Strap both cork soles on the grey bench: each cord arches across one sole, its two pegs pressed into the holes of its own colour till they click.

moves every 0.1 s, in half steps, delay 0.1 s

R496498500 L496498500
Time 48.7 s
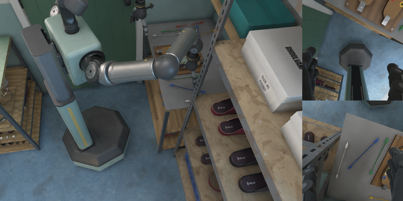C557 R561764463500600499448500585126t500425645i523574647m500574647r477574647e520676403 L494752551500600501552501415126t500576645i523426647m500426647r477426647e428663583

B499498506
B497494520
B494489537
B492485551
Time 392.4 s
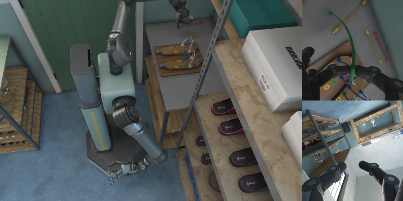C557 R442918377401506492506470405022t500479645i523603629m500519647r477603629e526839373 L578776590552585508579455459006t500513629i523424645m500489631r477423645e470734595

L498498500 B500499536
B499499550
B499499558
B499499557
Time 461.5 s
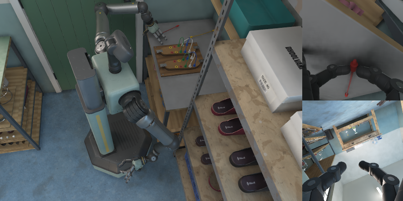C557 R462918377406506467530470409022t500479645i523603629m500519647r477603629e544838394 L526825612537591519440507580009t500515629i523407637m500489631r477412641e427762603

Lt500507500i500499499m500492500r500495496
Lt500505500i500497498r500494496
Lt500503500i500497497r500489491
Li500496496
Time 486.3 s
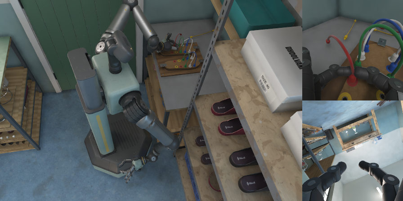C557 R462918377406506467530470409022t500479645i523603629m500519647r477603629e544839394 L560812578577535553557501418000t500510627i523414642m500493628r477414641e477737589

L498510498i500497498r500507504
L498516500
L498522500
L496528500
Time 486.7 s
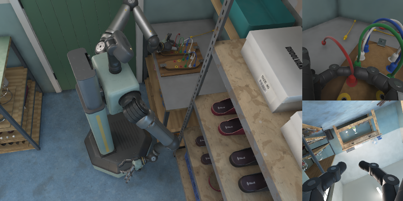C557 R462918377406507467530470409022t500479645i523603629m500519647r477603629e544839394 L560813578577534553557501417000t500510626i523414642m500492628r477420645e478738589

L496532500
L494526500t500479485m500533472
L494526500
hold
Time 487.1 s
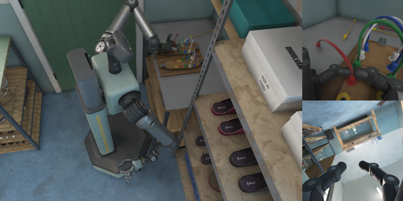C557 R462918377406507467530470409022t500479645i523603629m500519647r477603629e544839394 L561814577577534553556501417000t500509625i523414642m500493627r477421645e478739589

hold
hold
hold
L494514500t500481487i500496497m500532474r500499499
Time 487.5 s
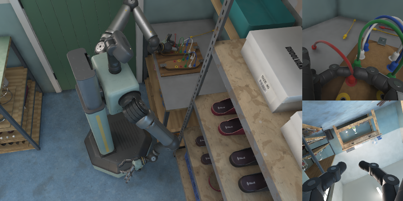C557 R462918377406506467530470409022t500479645i523603629m500519647r477603629e544839394 L561814577577534553556501417000t500509625i523414642m500492627r477421645e478739589

R500498500 L494502500t500489494i500492494m500521487r500491495
L494500500t500501501i500485489m500502499r500486492
L494498500500500500500t500503503i500486490m500496503r500479486
L488484495498500504500t500507502m500492502r500483488
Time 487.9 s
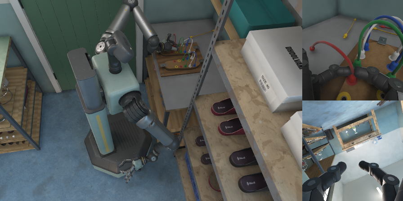C557 R462918377406506467530470409022t500479645i523603629m500519647r477603629e544839394 L560813577577536553556501417002t500512627i523405636m500491629r477409638e477738589

L478466493496500510500t500511502i500496497m500488502
L472446493487504523500t500509501i500496496m500490501
L470434495478510537500t500505500m500495500e379470525
L472432497472516545500t500501500i500497497e385478517
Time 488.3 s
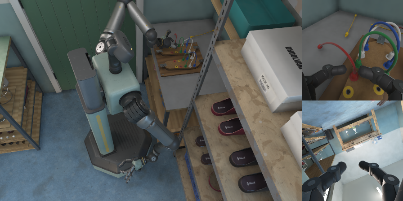C557 R463918377406506467530470409022t500479645i523603629m500519647r477603629e544839394 L555804576571553546554502416022t500520629i523401632m500481631r477398629e461732592

L478438499468516549500i500497498m500501500
L482444503466518549500i500498498m500501500
L486448503468518547500i500496496
L488454503472516539500i500498498
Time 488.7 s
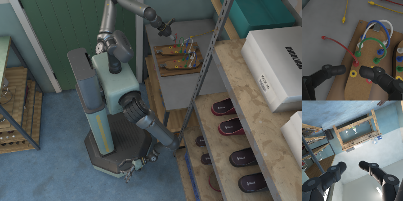C557 R462918377406506467530470409022t500479645i523603629m500519647r477603629e544839394 L551792577551583522542499409021t500520629i523399631m500482631r477398629e449729593

L490462502477514531500
L492474502481510521500
L494482500487506513500
L496492500
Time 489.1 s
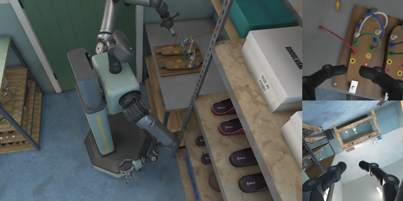C557 R462918377406506467530470409022t500479645i523603629m500519647r477603629e544839394 L549786577537593507535493407021t500520629i523398629m500482631r477398629e452726591

hold
L498500500500500502500
hold
hold
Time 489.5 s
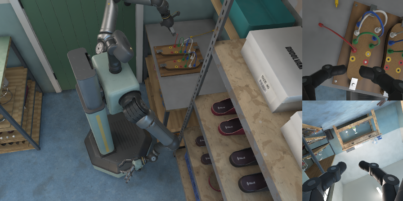C557 R462918377406506467530470409022t500479645i523603629m500519647r477603629e544839394 L549786577535593506535493407021t500520629i523398629m500482631r477398629e453725590

hold
hold
hold
hold
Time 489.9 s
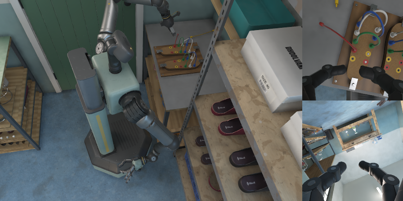C557 R462918377406506467530470409022t500479645i523603629m500519647r477603629e544839394 L549786577535593506535493407021t500520629i523398629m500482631r477398629e453725590

hold
hold
hold
hold
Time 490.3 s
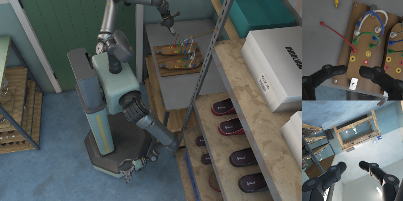C557 R462918377406506467530470409022t500479645i523603629m500519647r477603629e544839394 L549786577535593506535493407021t500520629i523398629m500482631r477398629e453725590

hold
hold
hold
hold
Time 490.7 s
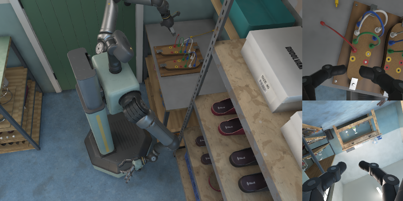C557 R462918377406506467530470409022t500479645i523603629m500519647r477603629e544839394 L549786577535593506535493407021t500520629i523398629m500482631r477398629e453725590

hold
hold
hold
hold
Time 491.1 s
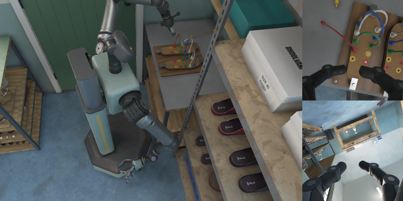C557 R462918377406506467530470409022t500479645i523603629m500519647r477603629e544839394 L549786577535593506535493407021t500520629i523398629m500482631r477398629e453725590

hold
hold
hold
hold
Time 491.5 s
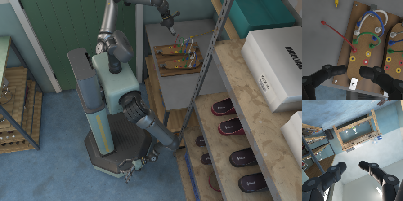C557 R462918377406506467530470409022t500479645i523603629m500519647r477603629e544839394 L549786577535593506535493407021t500520629i523398629m500482631r477398629e453725590

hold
B500502494
B499507484
B499512472
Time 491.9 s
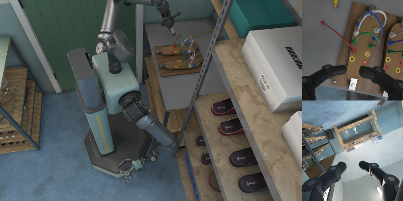C557 R461918378405506468529470409022t500479645i523603629m500519647r477603629e543839394 L550786576535593506534493406021t500520629i523398629m500482631r477398629e453725591

B498516461
B498520452
B498524443
B499527435
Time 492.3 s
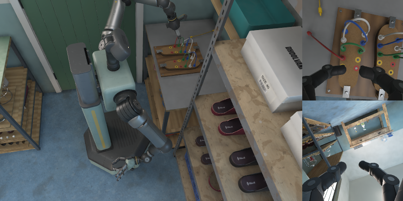C557 R448918384402506480517470406022t500479645i523603629m500519647r477603629e532839389 L561786570536593501522493403021t500520629i523398629m500482631r477398629e465725595

B499529429
B498531425
B498532423
B498532423
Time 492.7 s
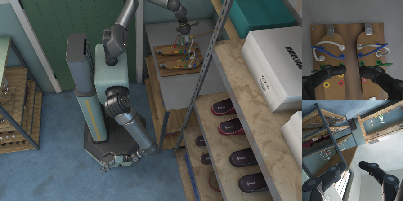C557 R424918400400506505493470405022t500479645i523603629m500519647r477603629e505839384 L579786552535593492497493400021t500520629i523398629m500482631r477398629e495725601

B499532423
B499531426
B498528431
B498526436
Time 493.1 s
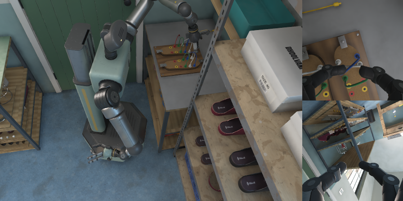C557 R406918419404506527472470409022t500479645i523603629m500519647r477603629e482839386 L592786533532593485475493403021t500520629i523398629m500482631r477398629e520725599

B498523445
B499519455
B499514464
B499510475
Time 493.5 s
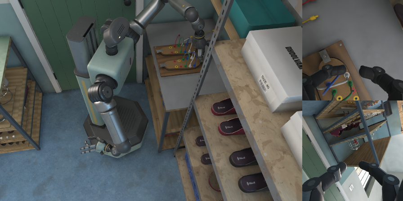C557 R397918434409506540460470414022t500479645i523603629m500519647r477603629e468839390 L598786520530593480462493408021t500520629i523398629m500482631r477398629e536725595

B499505487
hold
hold
hold
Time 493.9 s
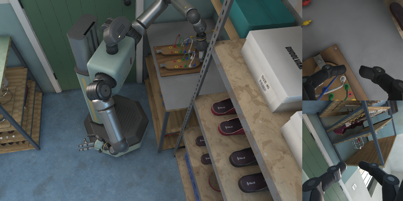C557 R396918436410506543458470414022t500479645i523603629m500519647r477603629e465839390 L598786517529593480460493409021t500520629i523398629m500482631r477398629e539725594

hold
hold
L506498504494488502500t500501500m500499500e496496500
L518498511488472505500e494494504
L527498517482456507500e498504508
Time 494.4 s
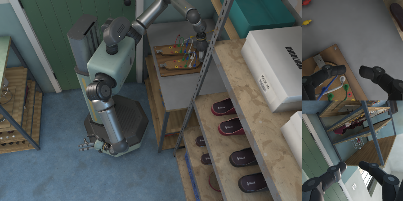C557 R396918436410506543458470414022t500479645i523603629m500519647r477603629e465839390 L599786518530593479466490407021t500520629i523398629m500482631r477398629e538725595

L535500522476446507500e503518514
L541506522474440507500e505526516
L543508524472438509500e507526514
L541510524471440513500
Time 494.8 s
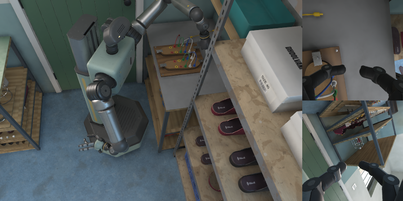C557 R396918436410506543458470414022t500479645i523603629m500519647r477603629e465839390 L608787522534591475507471404022t500521629i523398629m500481631r477398629e538729598

L541514524471440517500
L543522524471440523500
L543530524473444527500
L543536526475448531500
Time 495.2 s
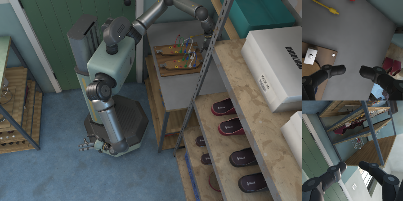C557 R396918436410506543458470414022t500479645i523603629m500519647r477603629e465839390 L616791527533590471547458422022t500521629i523398629m500481631r477398629e541734600

L543538526474448535500
L543540524478450539500
L543542524480450543500
L543540526482452543500
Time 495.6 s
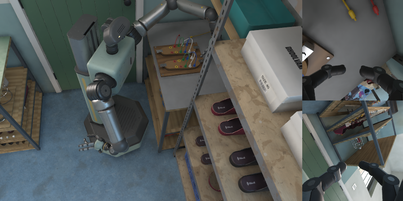C557 R396918436410506543458470414022t500479645i523603629m500519647r477603629e465839390 L627801533519592465586467461022t500521629i523398629m500481631r477398629e549740592

L543538528484452541500
L543538532488450542500e548520408
L541538532490450538500e544520398
L533538525495458528500e538532410
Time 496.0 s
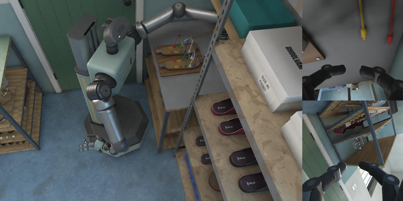C557 R396918436410506543458470414022t500479645i523603629m500519647r477603629e465839390 L636810540504591459600495498022t500521629i523398629m500481631r477398629e559744574

L525542519499470520500e531542427
L514536511500484510500e518534459
L506528506502492504500e511526482
L500514504
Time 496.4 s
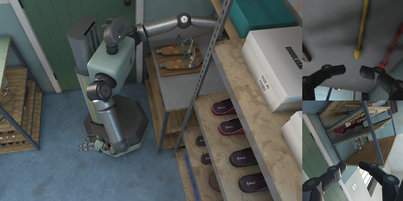C557 R396918436410506543458470414022t500479645i523603629m500519647r477603629e465839390 L641818543500591458598509518022t500521629i523398629m500481631r477398629e563751564

hold
hold
hold
hold
L498502500
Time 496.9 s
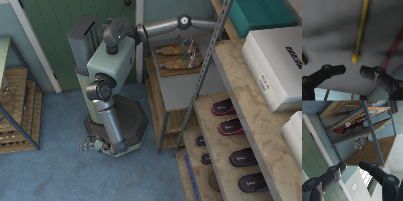C557 R396918436410506543458470414022t500479645i523603629m500519647r477603629e465839390 L642820544500591459598509519022t500521629i523398629m500481631r477398629e563752564

L500506500498502500500
L500508500498504500500
L500508500500504500500
L498508500
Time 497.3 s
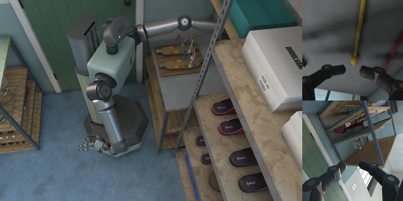C557 R396918436410506543458470414022t500479645i523603629m500519647r477603629e465839390 L642822544499591458598509516022t500521629i523398629m500481631r477398629e564753563

L498510500500502500500
L496510500
L496510500
L496510500
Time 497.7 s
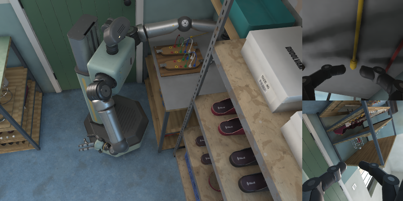C557 R396918436410506543458470414022t500479645i523603629m500519647r477603629e465839390 L642824544498591458598509516022t500521629i523398629m500481631r477398629e564754563

L498510500
L498508500
L498508500
L496510500
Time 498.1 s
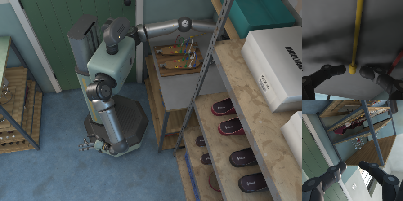C557 R396918436410506543458470414022t500479645i523603629m500519647r477603629e465839390 L642826544498591458598509516022t500521629i523398629m500481631r477398629e564756563

L496498500
hold
hold
hold
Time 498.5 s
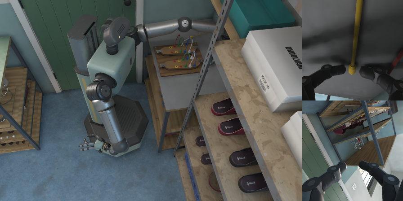C557 R396918436410506543458470414022t500479645i523603629m500519647r477603629e465839390 L642826544498591458598509516022t500521629i523398629m500481631r477398629e564756563

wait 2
L496498502
L494500504t500498501m500502500
Lt500495500m500505500
Lm500505500
Lt500496500m500505500
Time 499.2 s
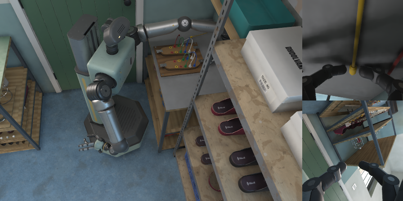C557 R396918436410506543458470414022t500479645i523603629m500519647r477603629e465839390 L642826544498591458598509516016t500518629i523398629m500484631r477398629e564755564

Lt500497500m500505500
Lt500497500m500505500
Lt500497500m500505500
Lt500496500m500501500
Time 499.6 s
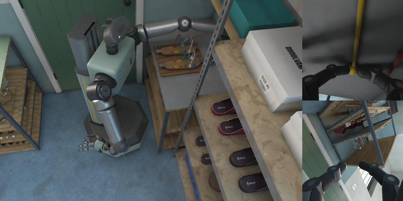C557 R396918436410506543458470414022t500479645i523603629m500519647r477603629e465839390 L642826544498591458598509516009t500515629i523398629m500489631r477398629e564755564

Lt500500499i500501501m500503498
Lt500499498i500506505m500505496r500503503
Lr500507505
Lt500498499i500506505m500505498r500507506
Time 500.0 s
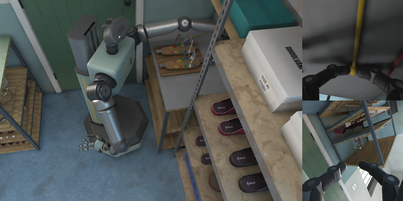C557 R396918436410506543458470414022t500479645i523603629m500519647r477603629e465839390 L642826544498591458598509516008t500515628i523401632m500490630r477400632e564755564

L498500500t500498500i500506505m500503500r500505504
L498502500i500506505r500506504
Li500505504m500503499r500502501
Li500503502m500504498r500502501
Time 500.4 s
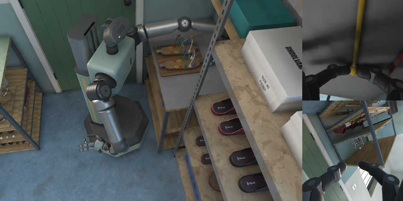C557 R396918436410506543458470414022t500479645i523603629m500519647r477603629e465839390 L642826544498591458598509516008t500515628i523403634m500490631r477408637e564756564

L498504500t500498499i500502501r500504502
Li500503502m500505498r500506504
Lt500497499i500507505m500506497r500506504
Lt500495498m500509495
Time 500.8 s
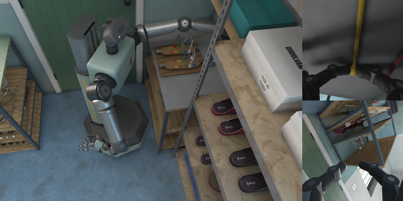C557 R396918436410506543458470414022t500479645i523603629m500519647r477603629e465839390 L642826544498591458598509516007t500515628i523403634m500490630r477412640e564756564

Lt500487493m500520486r500501500
L498500500500500498500t500479486m500530474r500501500
L496482500502502494500t500476482m500534467r500504502
L492460498505506486500t500476481m500535466r500505503
